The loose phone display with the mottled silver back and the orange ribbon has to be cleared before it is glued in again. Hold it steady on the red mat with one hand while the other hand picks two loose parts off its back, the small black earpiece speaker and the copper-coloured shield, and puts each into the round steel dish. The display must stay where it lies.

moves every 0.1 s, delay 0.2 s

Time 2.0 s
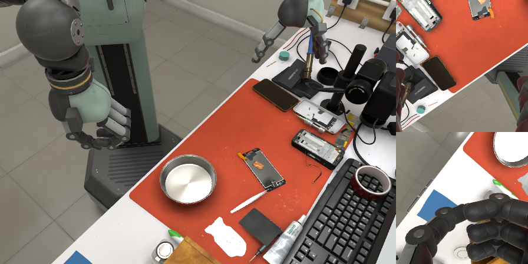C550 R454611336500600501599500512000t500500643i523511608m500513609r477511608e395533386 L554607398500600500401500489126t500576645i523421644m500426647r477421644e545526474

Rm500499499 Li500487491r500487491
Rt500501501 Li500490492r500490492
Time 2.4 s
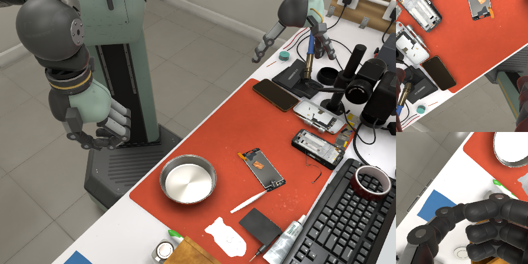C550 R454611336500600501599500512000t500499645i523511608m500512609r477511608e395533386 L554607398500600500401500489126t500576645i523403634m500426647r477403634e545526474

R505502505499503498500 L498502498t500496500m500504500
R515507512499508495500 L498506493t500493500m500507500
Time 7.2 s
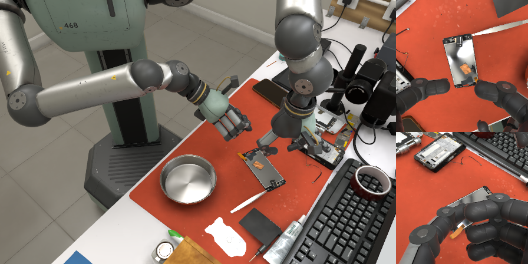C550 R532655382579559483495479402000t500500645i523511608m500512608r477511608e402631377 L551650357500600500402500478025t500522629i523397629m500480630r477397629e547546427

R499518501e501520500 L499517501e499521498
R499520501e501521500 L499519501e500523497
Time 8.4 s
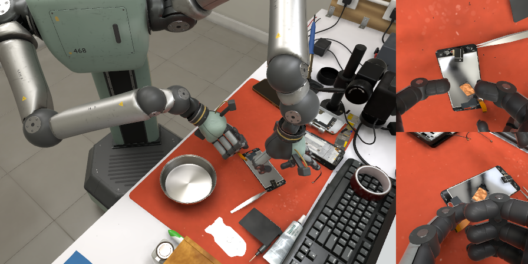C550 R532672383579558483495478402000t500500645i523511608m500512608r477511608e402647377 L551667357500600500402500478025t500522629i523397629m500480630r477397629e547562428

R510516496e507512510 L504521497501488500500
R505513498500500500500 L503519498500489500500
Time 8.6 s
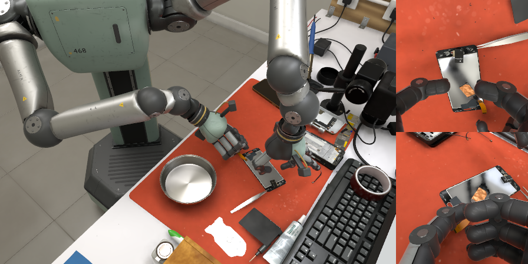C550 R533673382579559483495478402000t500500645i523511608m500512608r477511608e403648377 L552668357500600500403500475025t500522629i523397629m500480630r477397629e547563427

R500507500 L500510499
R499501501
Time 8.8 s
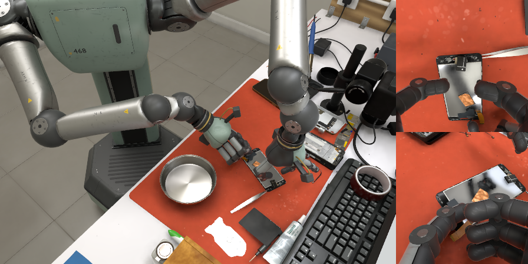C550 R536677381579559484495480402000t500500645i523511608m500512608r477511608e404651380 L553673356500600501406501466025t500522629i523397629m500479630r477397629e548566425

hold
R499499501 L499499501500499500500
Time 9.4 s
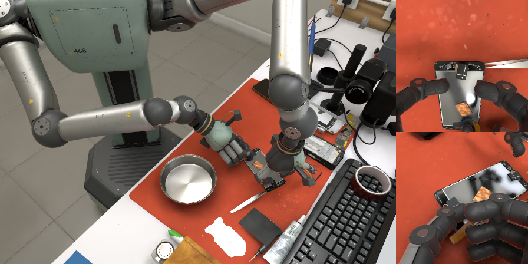C550 R536679381579559484495479402000t500500645i523511608m500512608r477511608e404652380 L553676356500600501408501461026t500522629i523397629m500479630r477397629e549568423

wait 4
R499500501
R499501501
R499502501
R499502500
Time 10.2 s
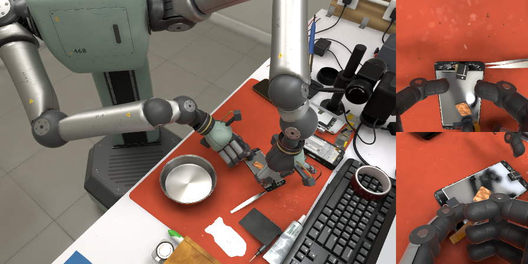C550 R536679381579559484495479402000t500500645i523511608m500512608r477511608e404652380 L553676356500600501408500461026t500522629i523397629m500479630r477397629e549568424

hold
Rt500499500
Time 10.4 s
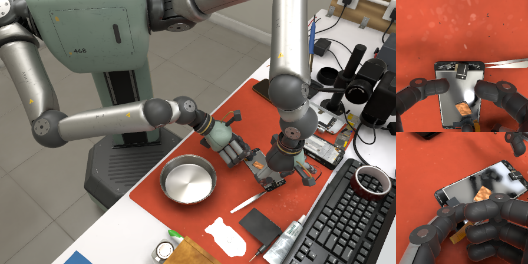C550 R537679381579559484495479402000t500501645i523511608m500512608r477511608e404652380 L553676356500600501408500461026t500522629i523397629m500479630r477397629e549568424

hold
hold
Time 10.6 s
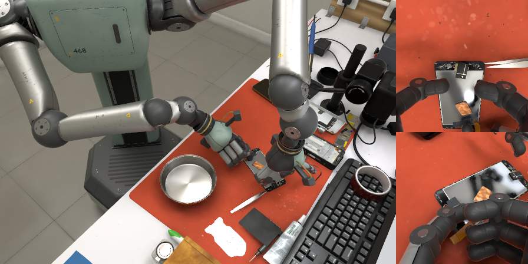C550 R537679381579558484495479402000t500501645i523511608m500512608r477511608e404652380 L553676356500600501408500461026t500522629i523397629m500479630r477397629e549568424

Rt500498501
R498502501
hold
L499502501
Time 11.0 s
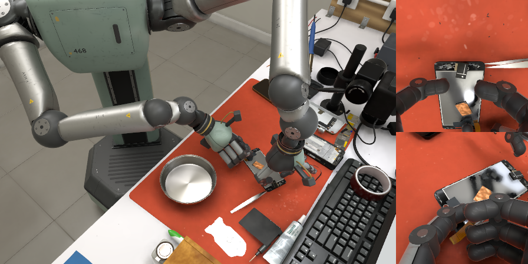C550 R537679381579558484495479402000t500501644i523511608m500512608r477511608e404652380 L553676356500600501408500461026t500522629i523397629m500479630r477397629e549568423

Rt500497502 L499507500
R499502500 L500511500499499500500
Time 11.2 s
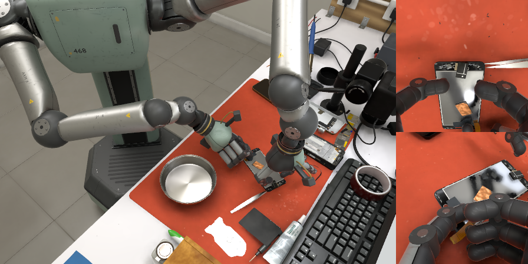C550 R536679381580558483495479402000t500501644i523511608m500512608r477511608e404652380 L553676356500600501408500461026t500522629i523397629m500479630r477397629e549568423

L500512500
L500510501499499500500
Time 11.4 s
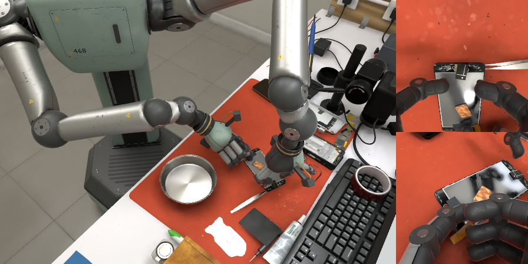C550 R536679381580558483495479402000t500501644i523511608m500512608r477511608e404652380 L553678356500600501408500461026t500522629i523397629m500479630r477397629e549569423

Rt500496502 L500507500
L499505501
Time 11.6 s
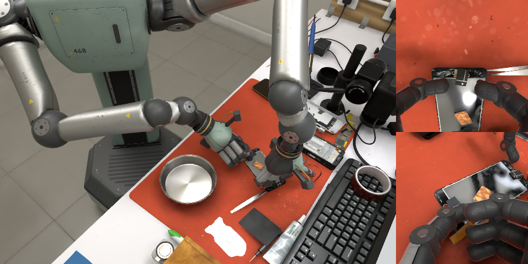C550 R536679381580558484495479402000t500501644i523511608m500512608r477511608e404652380 L553681356500600500408500460026t500522629i523397629m500479630r477397629e550570422

L499501501
hold
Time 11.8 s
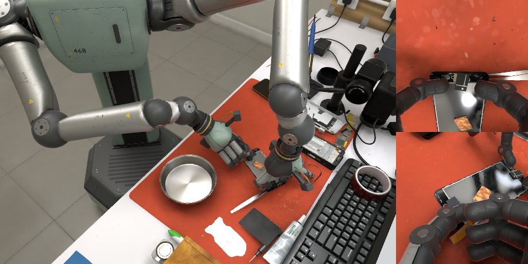C550 R536679381580558483495479402000t500501644i523511608m500512608r477511608e404652380 L553683356500600500409500459026t500522629i523397629m500479630r477397629e550571422

Rt500496502 Lt500501501
Lm500499501
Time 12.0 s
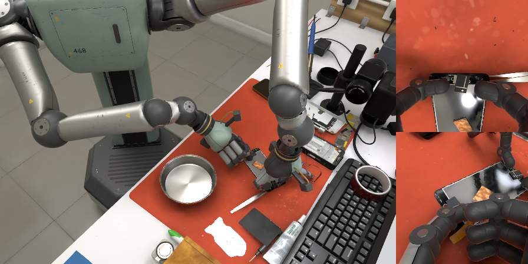C550 R536679380580558483495479402000t500501645i523511608m500512608r477511608e404652380 L553683356500600499409500459025t500522628i523397629m500479630r477397629e550571422

R499501501t500495502
R499502501 Lt500497501m500503501
Lt500495500m500504500
Rt500495503 Lm500504500
Lt500496500m500505500
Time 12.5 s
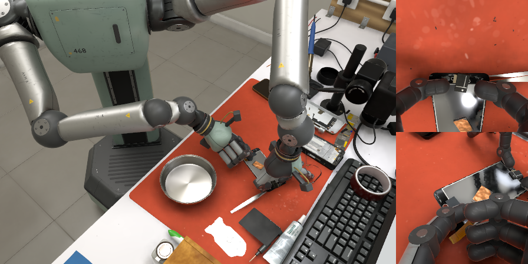C550 R536679380579558483495479402000t500500644i523511608m500512608r477511608e404652380 L553683356500600499409500459023t500522629i523397629m500480630r477397629e550571422

R499501501 Lm500504500
R499502501 Lt500498500m500504500
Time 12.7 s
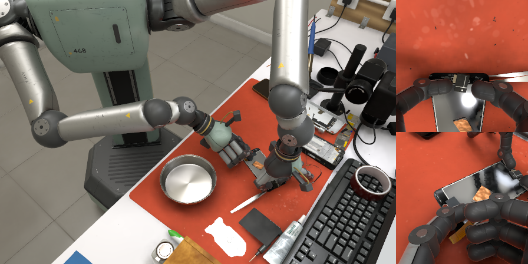C550 R536679380580558483495479402000t500500645i523511608m500512608r477511608e404652380 L553683356500600499409500459018t500519629i523397629m500483630r477397629e550571422

Lt500497500m500504500
Lt500497500m500504500
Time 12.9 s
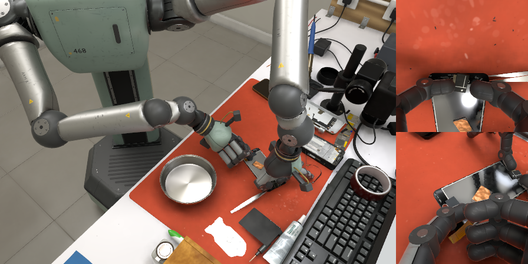C550 R536679380579558483495479402000t500500645i523511608m500512608r477511608e404652380 L553683356500600499409500459014t500517629i523397629m500486630r477397629e550571422

Lt500497500m500504500
Lt500496500m500504500
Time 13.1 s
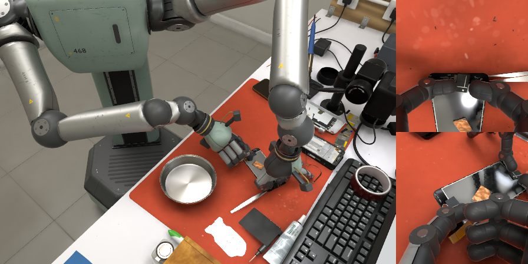C550 R536679380580558483495479402000t500500645i523511608m500512608r477511608e404652380 L553683356500600499409500459011t500516628i523397629m500488630r477397629e550571422

Lt500501500m500501500
Lt500499499i500504504m500503498r500504504
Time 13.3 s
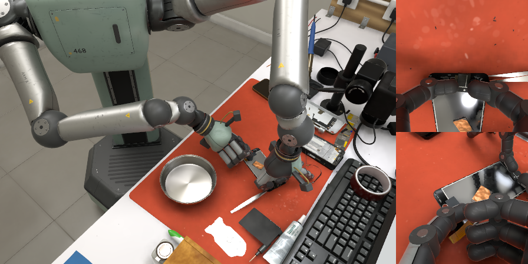C550 R536679380580558483495479402000t500500645i523511608m500512608r477511608e404652380 L553683356500600499409500459008t500515629i523397629m500489631r477397629e550571422

Li500505505r500505505
R499501501 Lt500498499i500506505m500504498r500506505
Li500505504r500505504
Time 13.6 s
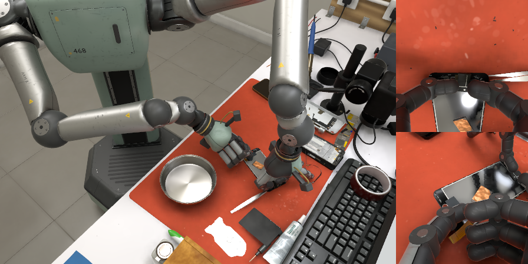C550 R536679380580558483495479402000t500500645i523511608m500512608r477511608e404652380 L553683356500600499409500459008t500515629i523398629m500489630r477398629e550571422

R500502501
Li500505504r500505504
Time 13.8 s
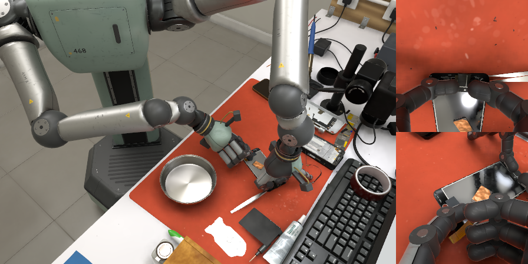C550 R536679380579558483495479402000t500500645i523511608m500512608r477511608e404652380 L553683356500600499409500459008t500515628i523402633m500489630r477402633e550571422

hold
R499502501 L499497501
L499494500i500502502m500503499r500502502
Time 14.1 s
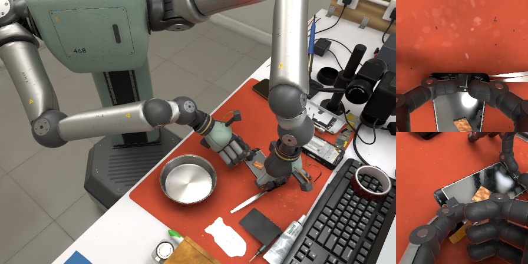C550 R536679380579558483495479402000t500500645i523511608m500512608r477511608e404652380 L554683356500600500409500459008t500515628i523404635m500490630r477404635e550571422

L498489500500501500500
L497483501500502500500
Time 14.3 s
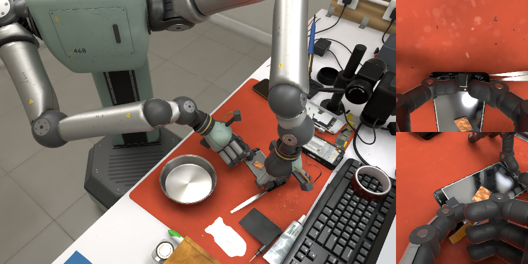C550 R536679380579558483495479402000t500500645i523511608m500512608r477511608e404652380 L553682356500600500409500459008t500515629i523405636m500490630r477406636e550571422

L490477501500505499500
L480472502499509498500
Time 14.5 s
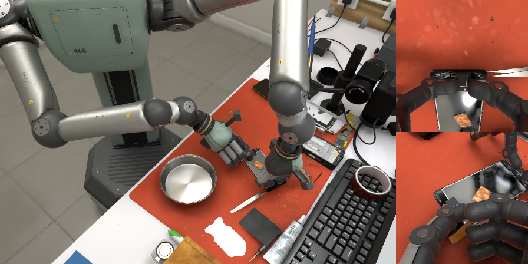C550 R536679380579558483495479402000t500500645i523511608m500512608r477511608e404652380 L553680356501600500408500460008t500515629i523406637m500490630r477407637e550570423

L469472502499512496500e494488505
Rt500496502 L461479503500514496500e498497500
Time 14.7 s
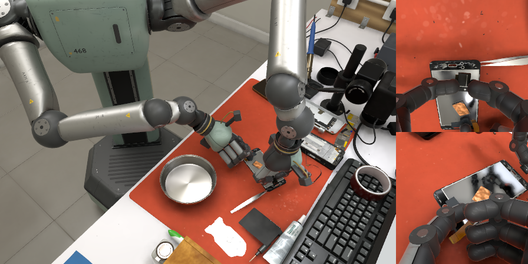C550 R537679380579558483495479402000t500500645i523511608m500512608r477511608e404652380 L551675356501600499406501465008t500515629i523407637m500490630r477407637e548567424

L457485503500516496500e496498495
Rt500496501 L457489503500516496500e494498492
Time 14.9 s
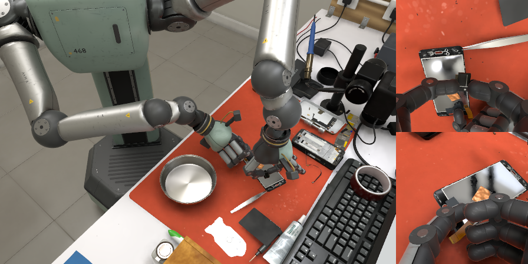C550 R536679380580558483495479402000t500500645i523511608m500512608r477511608e404652380 L543669356504600498404504474008t500515629i523407637m500490630r477407638e547564426

L456491503501516495500e492499488
L457493504501516495500e491502484
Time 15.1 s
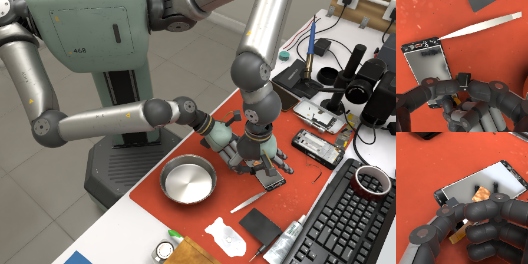C550 R537679380580558483495479402000t500500645i523511608m500512608r477511608e404652380 L534666357507600497401507486008t500515629i523407637m500490630r477407638e546563425

L456494504501516496500e486498483
L455495504501516496500e482497480
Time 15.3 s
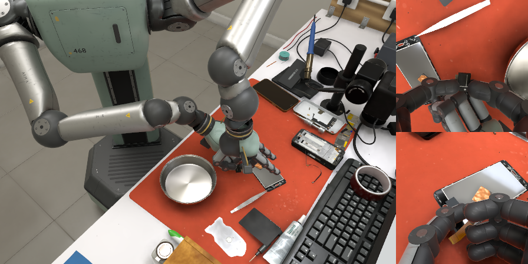C550 R537679380580558483495479402000t500500645i523511608m500512608r477511608e404652380 L524665357511599497401511498008t500515629i523407637m500490630r477407638e545563423

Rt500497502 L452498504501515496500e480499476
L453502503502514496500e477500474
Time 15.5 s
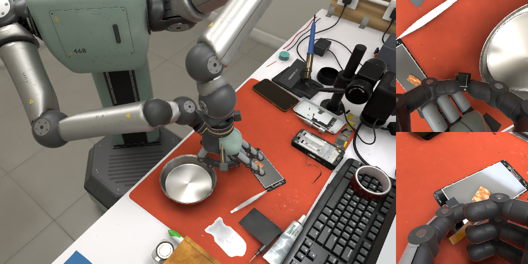C550 R537679380580558483495479402000t500499645i523511608m500512608r477511608e404652380 L515663358514599496402514510008t500515629i523407637m500490630r477407638e542563420

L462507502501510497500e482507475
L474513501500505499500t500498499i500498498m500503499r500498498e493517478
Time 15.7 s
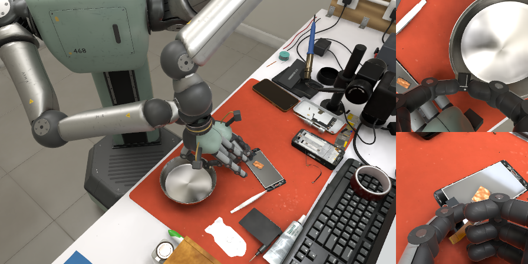C550 R537679380580558483495479402000t500499645i523511608m500512608r477511608e404652380 L505663358517598495404517521007t500515629i523407637m500490630r477407638e537562415

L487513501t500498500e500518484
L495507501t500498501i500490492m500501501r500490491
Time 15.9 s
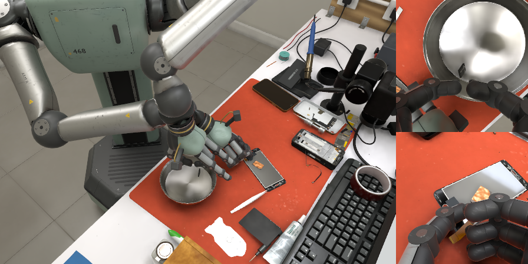C550 R536679380580558483495479402000t500499645i523511608m500512608r477511608e404652380 L497665359519598495406519528004t500514628i523407637m500492629r477407638e533563409

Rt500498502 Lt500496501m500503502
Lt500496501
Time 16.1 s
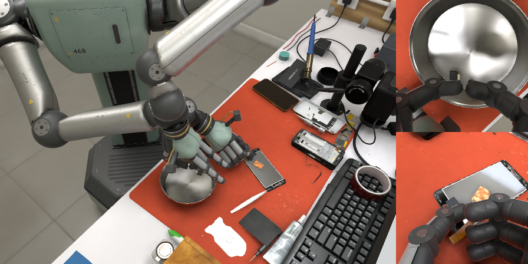C550 R537679380580558483495479402000t500499645i523511608m500512608r477511608e404652380 L495668359518598495406519528002t500513628i523409639m500493629r477409639e533567406

L501496500500499500500t500502501i500496497m500494501r500495496
L508489499500495501500t500507500i500497498m500490500r500497498
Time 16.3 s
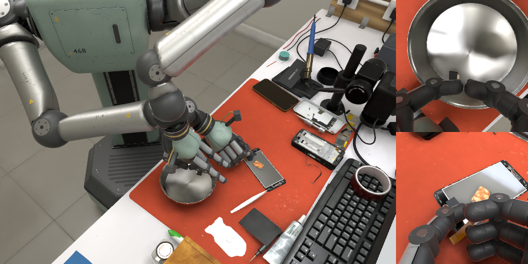C550 R537679381580558483495479402000t500500645i523511608m500512608r477511608e404652380 L495668359518598495406519528000t500511629i523400632m500495631r477403634e533567405

Rt500497501 L515483498499490502500t500511501m500487499r500497498
L523486498498486504500t500512500m500487500r500496496
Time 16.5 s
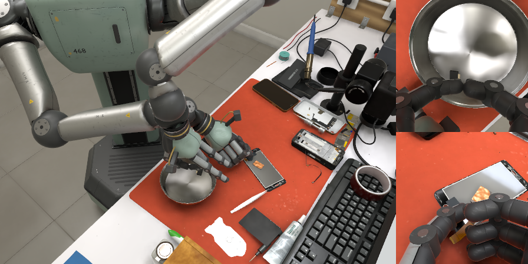C550 R536679381580558484495479402000t500500646i523511608m500512608r477511608e404652380 L496667359518598495406519527001t500511629i523399631m500492631r477402633e533567406

L527492498499483504500e514498517
L528497497499481504500r500496496e512499515
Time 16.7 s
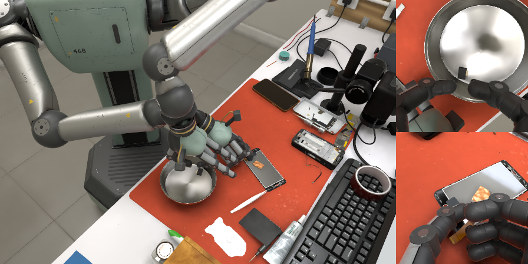C550 R536679381580558484495479402000t500500646i523511608m500512608r477511608e404652380 L500664358516599495403517518015t500517630i523398630m500485630r477400632e535566409

Rt500497501 L525498497499482504500r500497498e513505511
L525500499500482504500e517510511
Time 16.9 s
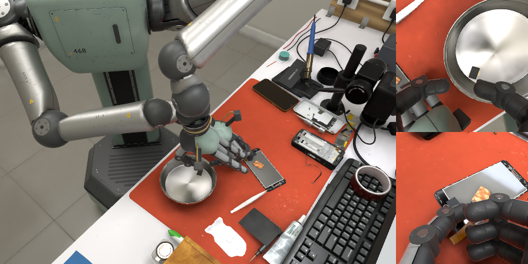C550 R537679381579558484495479402000t500500645i523511608m500512608r477511608e404652380 L506663357513599497401514505026t500522629i523398630m500479631r477401633e539566413

L525500501500482504500r500496496e514508511
Rt500498501 L524501502500482503500r500498498e509501512
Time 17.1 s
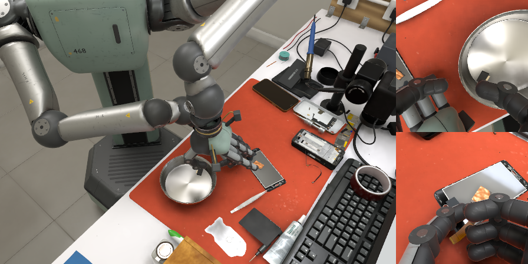C550 R537679380580558484495479402000t500500645i523511608m500512608r477511608e404652380 L512663357510599498401510491028t500524629i523398630m500478631r477400632e542567416

L524500504500482503500e509501512
L523501507500481503500e512505513
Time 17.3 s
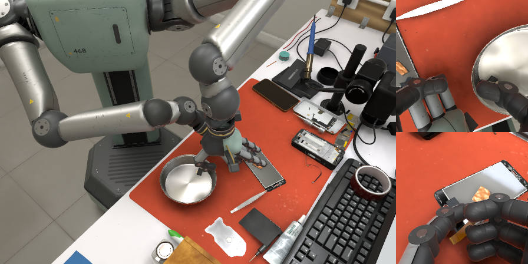C550 R537679381580558484495479402000t500500645i523511608m500512608r477511608e404652380 L518663357507600499403507477029t500524629i523398630m500477631r477398630e546568418

L522502509501482503500e510503514
L522502511501482503500e508501514
